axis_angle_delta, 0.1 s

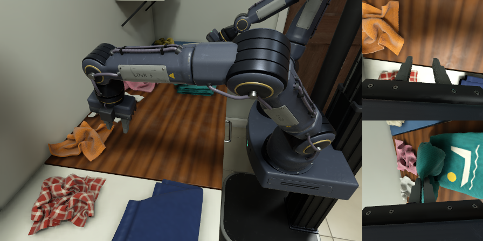R 409 -282 965, 74 0 -67, -67 0 -74, 4. L 583 270 951, 17 -21 -96, -99 -2 -16, 40. Base. Camera 286 719 1349, 18 -78 -61, -98 -21 -3

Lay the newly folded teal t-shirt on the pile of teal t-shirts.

right position: -1.5 0.0 -1.6; gripper: 0.3
base: 0.0 0.0 0.0
